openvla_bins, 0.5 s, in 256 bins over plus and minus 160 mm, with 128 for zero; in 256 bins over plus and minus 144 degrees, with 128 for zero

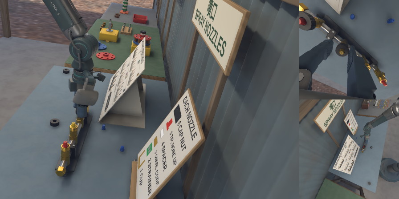R -245 49 951, -16 86 48, 43 49 -76, 44. Base. Camera 1460, 16 -86 -48

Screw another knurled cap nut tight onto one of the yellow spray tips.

135 122 140 136 82 102 125 128 128 128
